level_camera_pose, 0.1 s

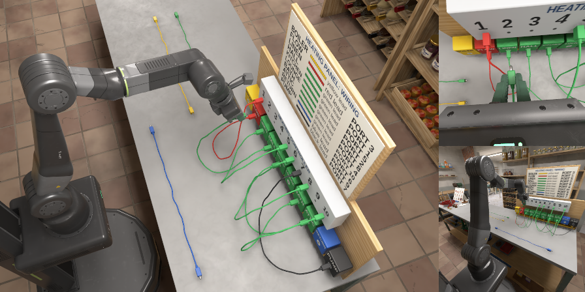R 60 937 682, 42 90 16, 35 0 -94, 13. Base. Camera 1178, 0 85 52, 100 0 0
R515734421542590516535500406013 B500500500

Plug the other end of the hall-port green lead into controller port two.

R524737424542589516534500406000
